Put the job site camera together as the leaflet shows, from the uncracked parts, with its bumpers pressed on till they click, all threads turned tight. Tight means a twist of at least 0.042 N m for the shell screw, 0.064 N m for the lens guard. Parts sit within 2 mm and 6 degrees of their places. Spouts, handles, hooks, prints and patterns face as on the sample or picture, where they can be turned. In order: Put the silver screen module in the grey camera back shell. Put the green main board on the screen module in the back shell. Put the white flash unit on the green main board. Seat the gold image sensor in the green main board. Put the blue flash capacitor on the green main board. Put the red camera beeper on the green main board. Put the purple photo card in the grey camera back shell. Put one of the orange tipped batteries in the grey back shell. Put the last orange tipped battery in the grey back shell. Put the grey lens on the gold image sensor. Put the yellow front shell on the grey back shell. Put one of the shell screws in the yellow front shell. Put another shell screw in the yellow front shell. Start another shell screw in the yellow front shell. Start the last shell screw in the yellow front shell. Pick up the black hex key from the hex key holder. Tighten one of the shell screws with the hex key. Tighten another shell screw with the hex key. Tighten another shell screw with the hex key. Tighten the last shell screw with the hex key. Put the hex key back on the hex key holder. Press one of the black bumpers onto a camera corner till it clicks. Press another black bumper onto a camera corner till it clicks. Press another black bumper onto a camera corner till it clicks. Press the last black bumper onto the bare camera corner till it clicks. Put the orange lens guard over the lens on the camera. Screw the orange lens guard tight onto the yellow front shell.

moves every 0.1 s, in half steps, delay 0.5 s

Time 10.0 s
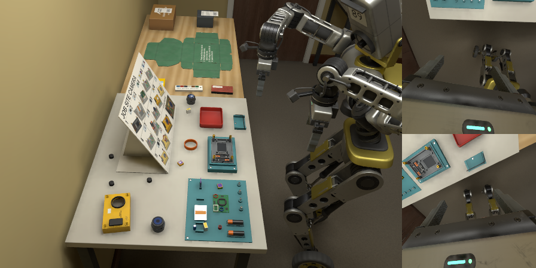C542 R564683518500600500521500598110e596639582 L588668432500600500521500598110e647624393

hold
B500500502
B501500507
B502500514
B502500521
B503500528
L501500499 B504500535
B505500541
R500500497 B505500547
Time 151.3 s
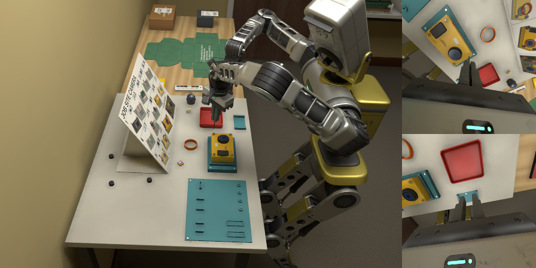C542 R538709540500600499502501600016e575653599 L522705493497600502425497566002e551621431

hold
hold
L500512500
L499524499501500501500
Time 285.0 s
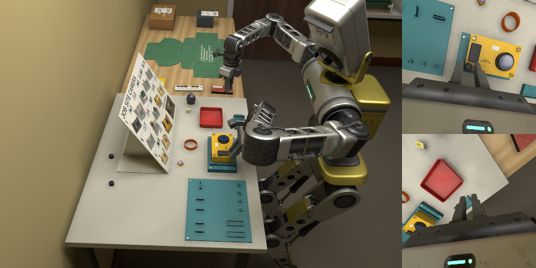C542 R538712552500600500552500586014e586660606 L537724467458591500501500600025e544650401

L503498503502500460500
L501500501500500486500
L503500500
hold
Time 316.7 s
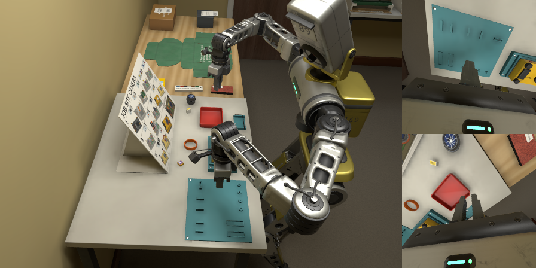C542 R525712552500600500549500587014e574660609 L527712417500600500499500600000e568664363

B491499556
L499500501 B492500548
B494500540
R501500501 B495500531
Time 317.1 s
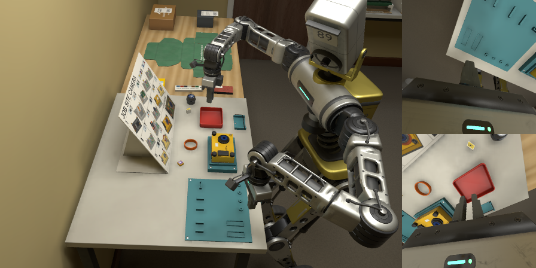C542 R518712530500600500528500596014e552660596 L550711398500600500476500597000e603664356

L499500501 B497500521
L499500501 B498500511
R499500501
L499500501
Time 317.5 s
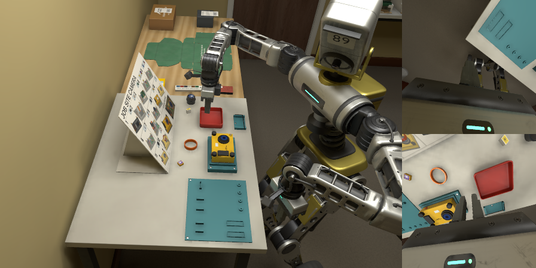C542 R515712514500600500512500599014e537660584 L569711389500600500461500592000e630664356

L499500501
hold
hold
hold
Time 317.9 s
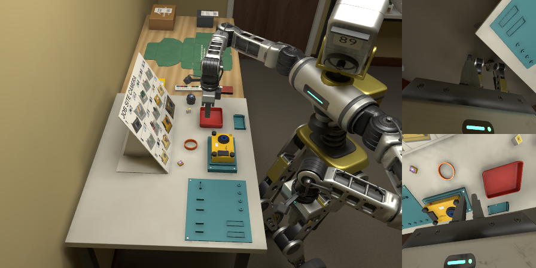C542 R515712508500600500506500600014e532660578 L575712387500600500456500590000e641664357

R489502526500516500514
R480506553500532500500
R470508574500552500500
R466510584499566499500
R466510587499572496500
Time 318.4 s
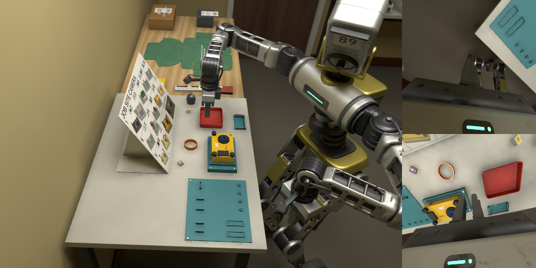C542 R515712509500600500506500600014e532660578 L575712387500600500456500590000e640664357

R467510582497574494500
R469508578496576496500
R470508577494576494500
R470508574490574493500
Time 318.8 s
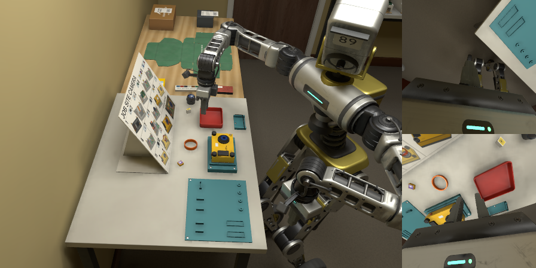C542 R511713518500600500529500596028e538661585 L575712387500600500456500590000e640664357

R468508570486574495500
R468508570482574496500
R466508570477574497500
R464508571473574502500e544502521
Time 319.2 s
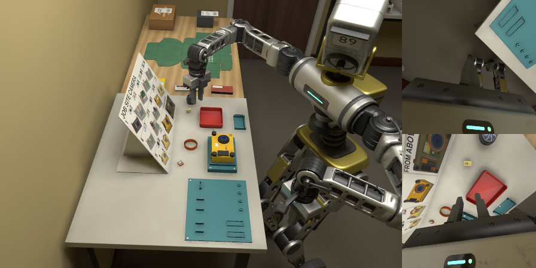C542 R504715537503600497576500565028e549662594 L575712387500600500456500590000e640664357

R460508570469574506500e547506518 Le501504501
R449506567466576512500e543506516
R436506563466574517500e534504511 Le501500501
R419510549465574525500e521506507 Le501500501
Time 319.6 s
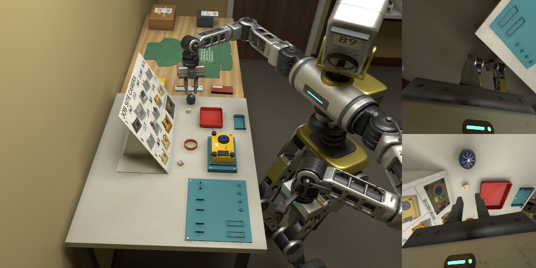C542 R497716552503599484599500514028e558662598 L575712387500600500456500590000e640664357

R403510534466570532500
R396512513474558530500
R395514493482540524500
R399516480492520514500
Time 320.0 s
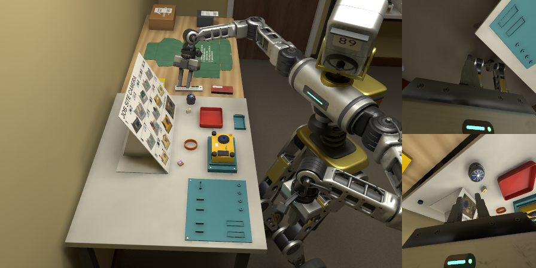C542 R488718568484592465591500458028e567663602 L575712387500600500456500590000e640664357

R403518476
R405526474501500501500
R411534474e403506433
R432542478
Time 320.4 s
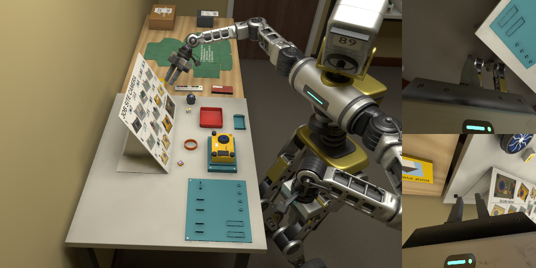C542 R468720576447576462558499419028e567664602 L575711387500600500456500590000e640664357

R457544484
R481532490
R493512493
hold
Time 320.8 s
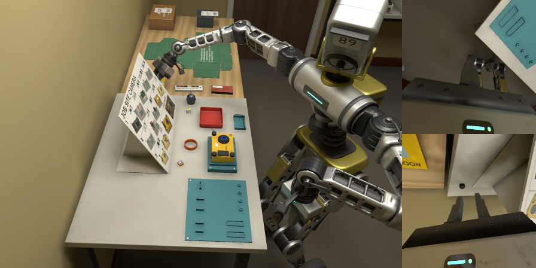C542 R447724572439571464550499413028e549665594 L575712387500600500456500590000e640664357

hold
R500508506
R497518511
R494524506
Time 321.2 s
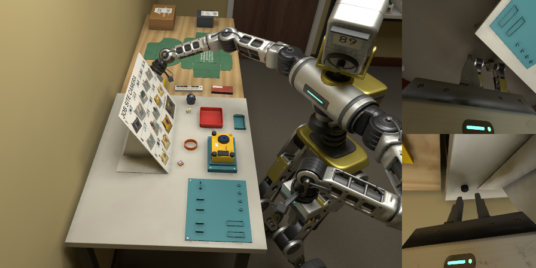C542 R436732570439571464550499413028e537668583 L575712387500600500456500590000e640664357

R493524499
R497514497
hold
R500500500
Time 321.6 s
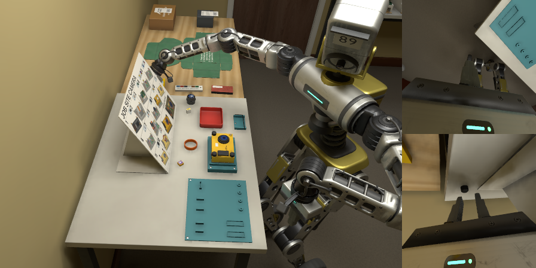C542 R436733570439571464550499413028e537669583 L575712387500600500456500590000e640664357

hold
hold
R500500500501500501472
hold
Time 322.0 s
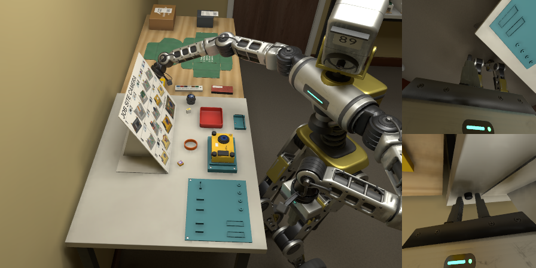C542 R435738570439571464550499414028e535672580 L575712387500600500456500590000e640664357

R501500501500500500500
hold
R500498500
R500488500
R500474500
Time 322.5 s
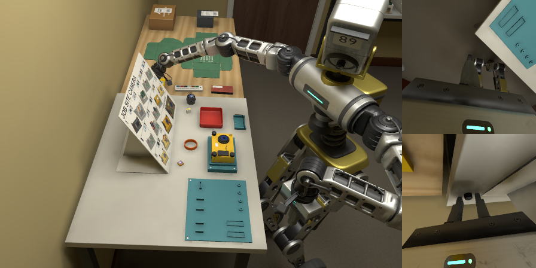C542 R435738570439571464550500414023e535672580 L575712387500600500456500590000e640664357

R506448503
R516424504
R541418509
R565428513
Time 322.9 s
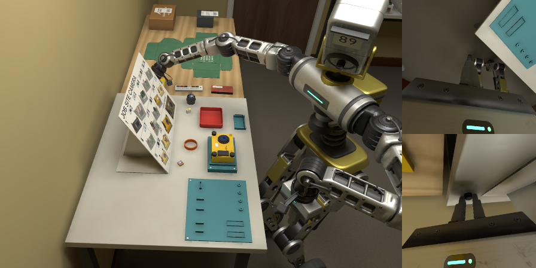C542 R435738571439571464550500414016e535672580 L575712387500600500456500590000e640664357

R585454519
R599476521499498499500
R606490520499488499500e601518545
R608494515500478500500e597522535
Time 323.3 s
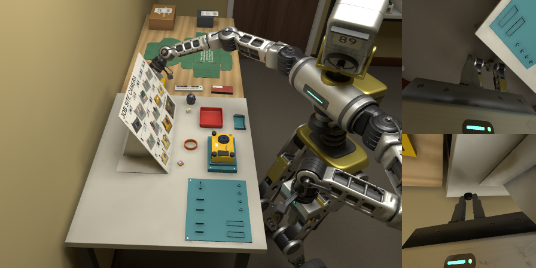C542 R436727571439571465550500413016e539666585 L575712387500600500456500590000e640664357

R608498501500472500500e589520526
R607496484500468500500e581514517
R601496459499466499500e568512510
R592496436499464499500e551508505
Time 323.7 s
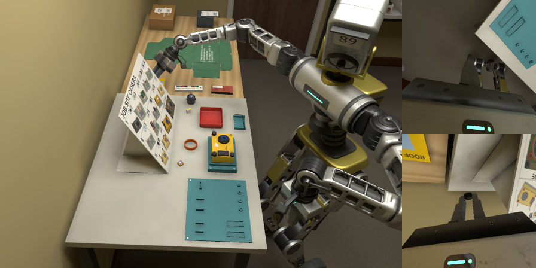C542 R454716575439571464550500413016e558663599 L575712387500600500456500590000e640664357

R578498420501464499500e534506502
R568498410500462500500
R564498406499462499500
R562498404499462499500
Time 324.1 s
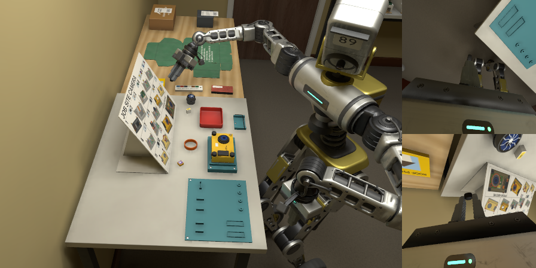C542 R477715575446570454565500424016e579668605 L575711387500600500456500590000e640664357

R562498404500462500500e492498500
R564498406500462500500e484500499
R562498407499462499500e475502498
R562498407499462499500
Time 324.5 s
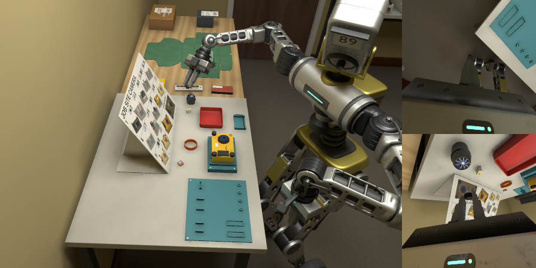C542 R495714559460571442583500444016e587669606 L575712387500600500456500590000e640664357

R562498407500464500500
R564498409500466500500
R562498410499466499500
R562500410499468499500
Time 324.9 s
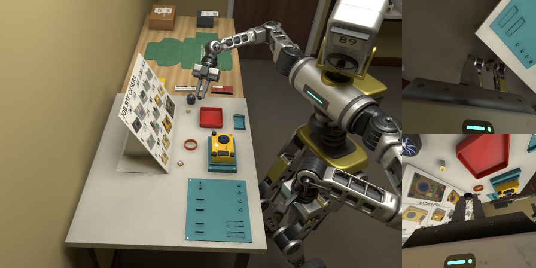C542 R507714541476571434594500466016e586668606 L575712387500600500456500590000e640664357

R560506410500470500500
R557516416500472500500
R543532439500478500500
R526540464500486500500
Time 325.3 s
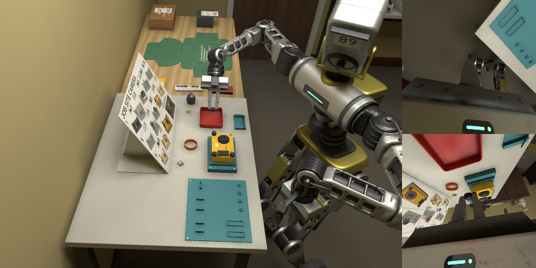C542 R523713517497571430600500496016e577667605 L575712387500600500456500590000e640664357

R511528486
R501510496500498500500
hold
hold
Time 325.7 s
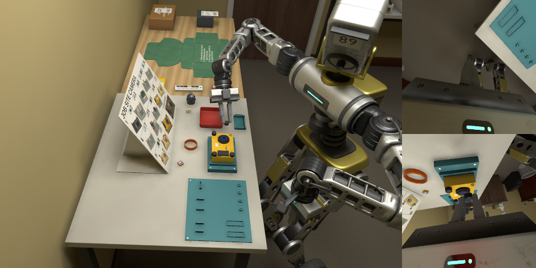C542 R536715498514571431598499520016e560664600 L575712387500600500456500590000e640664357

hold
hold
R499504504500502500500
R497508509500504500500
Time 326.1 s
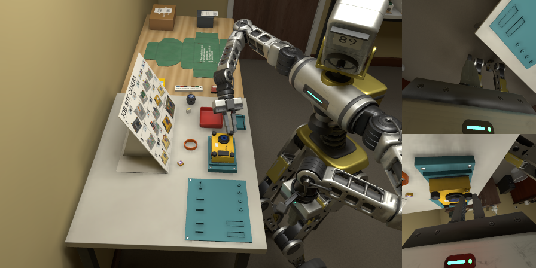C542 R539721493519571432597499526016e553664596 L575712387500600500456500590000e640664357

R499510507
R500510503
R500508500
hold
hold
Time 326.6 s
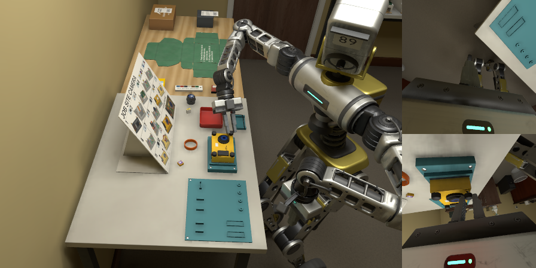C542 R539721493519571432597499526016e553664596 L575712387500600500456500590000e640664357

R500502500500500500510
R500502500500500500508
hold
hold
R500494500511500503500
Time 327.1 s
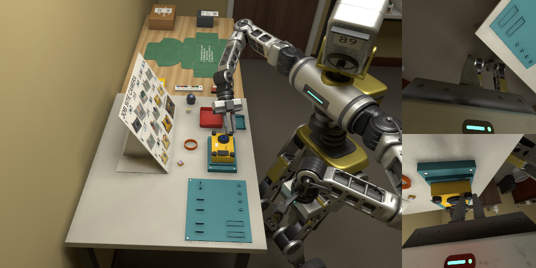C542 R539723494518571432597499525016e554664597 L575712387500600500456500590000e640664357

R500484503533500507500
R500484503552500512500
R499494504567500517500e404466426 Le499500499
R496502504572502520500
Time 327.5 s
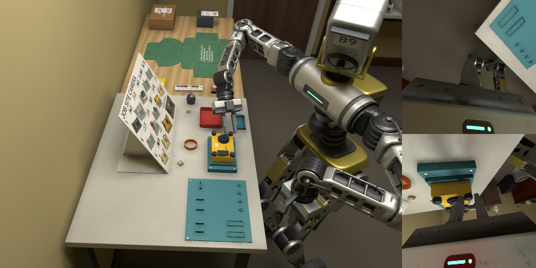C542 R539723494518571431597499525024e554664597 L575712387500600500456500590000e640664357

R496502501575502520500
R500502500558502515500
R500500500528500508500
hold
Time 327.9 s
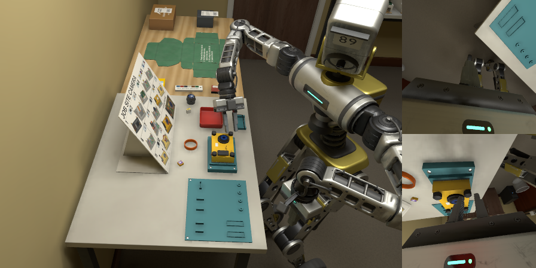C542 R539720495514585449597499525024e547663592 L575712387500600500456500590000e640664357

hold
hold
R501502499500500500475
R501506501
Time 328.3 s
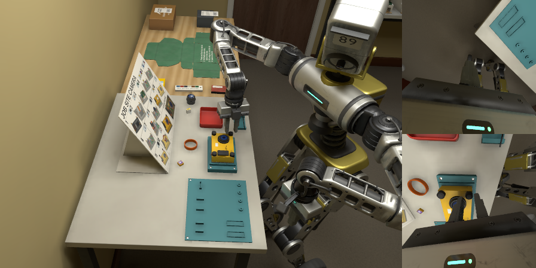C542 R539721495501600497597500524024e525653567 L575712387500600500456500590000e640664357

R501508501
R500508500
R500506500
hold
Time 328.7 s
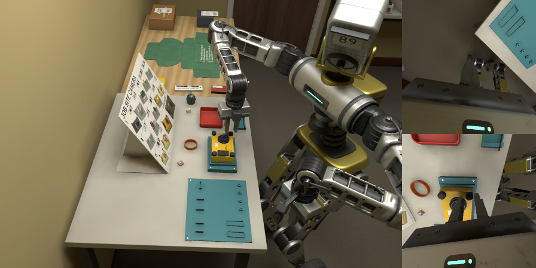C542 R539721495500600500597500524024e524652565 L575712387500600500456500590000e640664357

R500506500
hold
R500508500
R500514500
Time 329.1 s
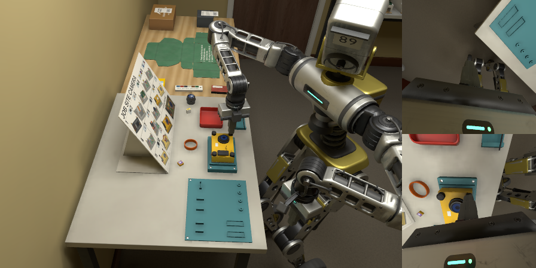C542 R539722495500600500597500524000e524653565 L575712387500600500456500590000e640664357

R500522500
R500532500
R500540500e496510493
R500542500
R496502499500500500510
R496502499500500500505
hold
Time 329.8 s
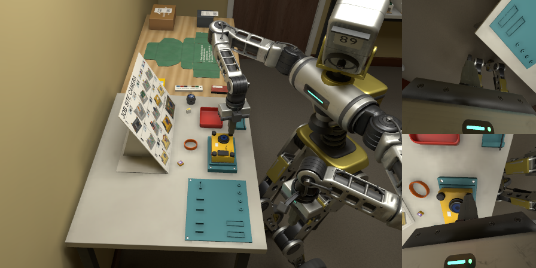C542 R539722495499600500597501524000e524653564 L575711387500600500456500590000e640664357

hold
hold
R504506501500500497500
R506508503500500494500
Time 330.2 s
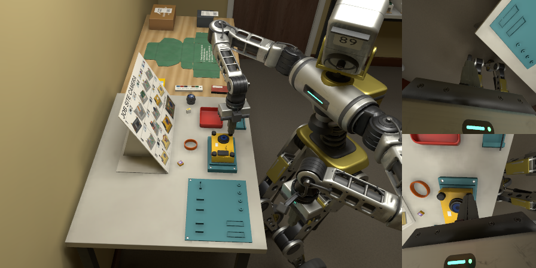C542 R538722495498600500597501524007e524652564 L575712387500600500456500590000e640664357

hold
R506508503
hold
hold
R506500503500500497540
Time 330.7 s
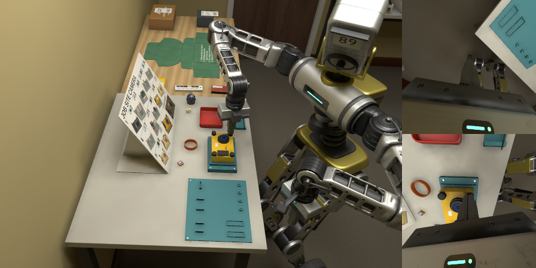C542 R538722495498600500597501524000e524652564 L575711387500600500456500590000e640664357

R506492503500500497540
R501480501500500500540 L500500500
R494472500500500500525
R467470499500504500500
R436470497500508500500
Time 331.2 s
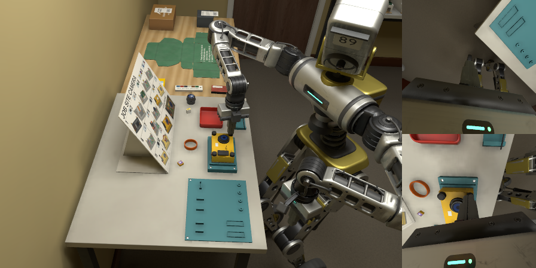C542 R538722495500600500597500524000e524652564 L575712387500600500456500590000e640664357

R414482497500512500500
R401496496500516500500e499494496
R395512496500518500500
R398524496500518500500
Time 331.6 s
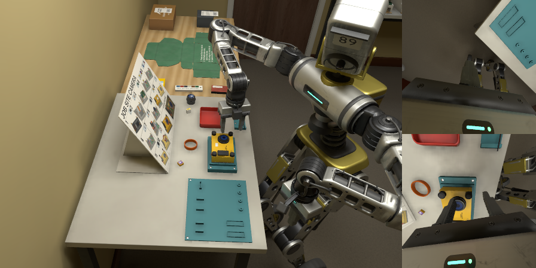C542 R539719495501600500597500524064e525651565 L575712387500600500456500590000e640664357

R414550497501516501500
R433570497501514501500
R460576498499512501500
R482570499499508501500
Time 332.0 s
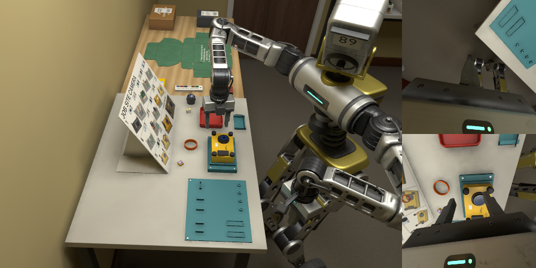C542 R521715495501600500599499515064e526650566 L575712387500600500456500590000e640664357

R494542500
R499514499
hold
hold
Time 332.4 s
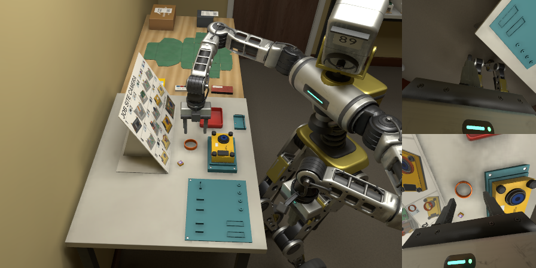C542 R504722494501600500600499504064e523654561 L575712387500600500456500590000e640664357

R501508499501502501500
R501516499
R500522500
R499522501
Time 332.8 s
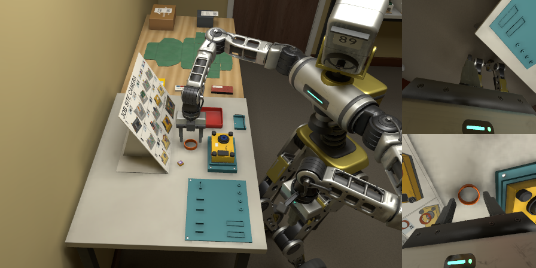C542 R500734494501600500600499499064e521658560 L575712387500600500456500590000e640664357

R500514500
hold
hold
hold
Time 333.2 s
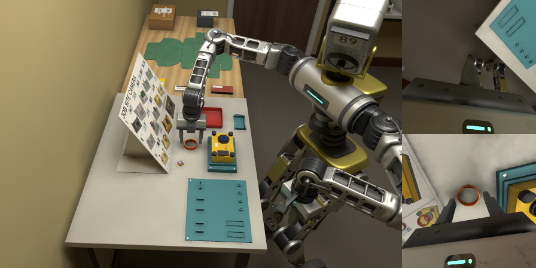C542 R500736494500600500600500498064e521659559 L575712387500600500456500590000e640664357

R500500500500500500460
R500500500500500500460
R500500500500500500460
R500500500500500500490
R500494500500500500490
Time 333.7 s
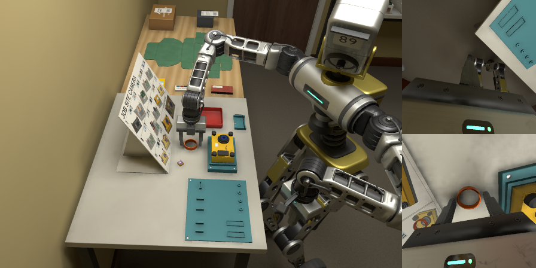C542 R500738494500600500600500498064e521660558 L575712387500600500456500590000e640664357

R500484500500500500490
R503460500500498500500
R510430498500494500500e507466513
R530416495500490500500e509460511
R558420489500488500500
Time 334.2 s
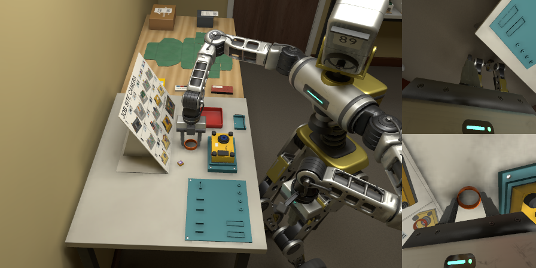C542 R500738494500600500600500498052e521660558 L575712387500600500456500590000e640664357

R582440485500486500500
R600468483501486499500
R602496482500486497500
R592518483500488497500
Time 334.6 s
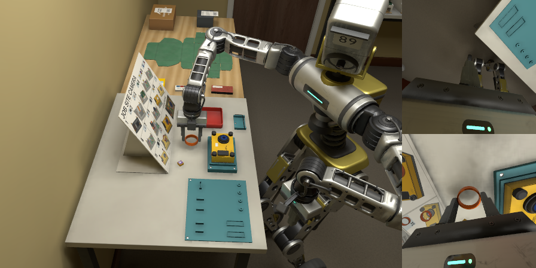C542 R501730494500600500600500500052e522656560 L575712387500600500456500590000e640664357

R566524489
R530520495500498500500
R507512498e499496496
R500506500
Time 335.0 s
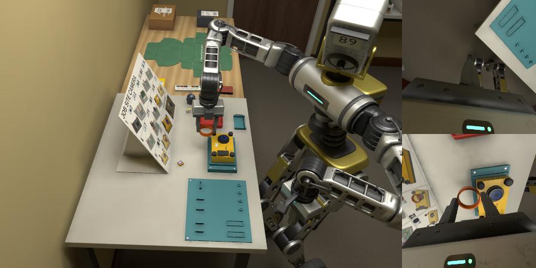C542 R517717491500600500599500510052e523650562 L575712387500600500456500590000e640664357

hold
hold
R499502499
R499506499
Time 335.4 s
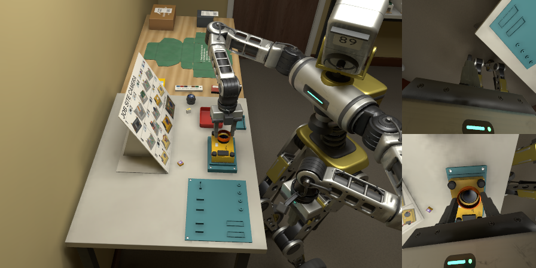C542 R531720488500600500599500516052e522652558 L575712387500600500456500590000e640664357

R500510500
R500512500
R500508500
hold
hold
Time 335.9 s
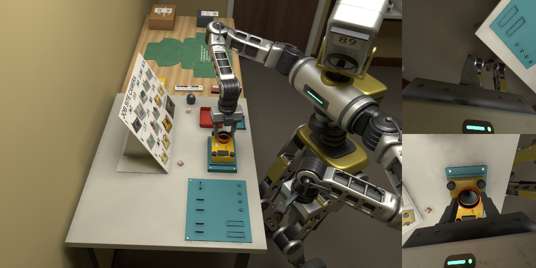C542 R531721488500600500599500516052e522651558 L575712387500600500456500590000e640664357

R500504500500542500500
R500504500500584500500
R500504500500602500500
R500504500500604500500e500498500
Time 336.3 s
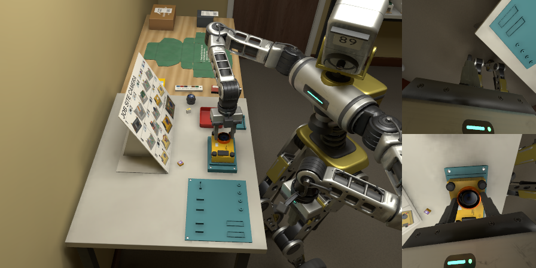C542 R531723488500600500599500516052e521652557 L575712387500600500456500590000e640664357

R500504500500602500500
R500504500500602500500
R500504500500604500500
R500504500500604500500e500496500
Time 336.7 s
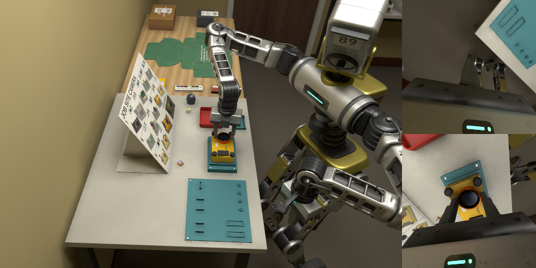C542 R531723488500600500597500477052e521652558 L575712387500600500456500590000e640664357

R499504501500602500500
R499504501500596500500
R500504500500562500500
hold
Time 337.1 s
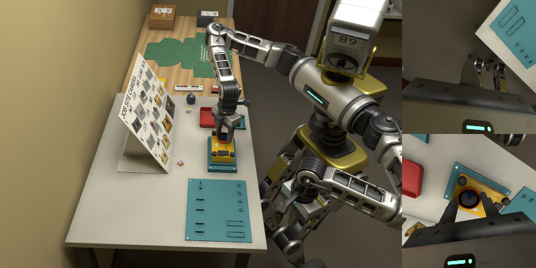C542 R531723488500600500554500416052e521652558 L575712387500600500456500590000e640664357

hold
hold
R499504501500500500510
R499504501500500500507
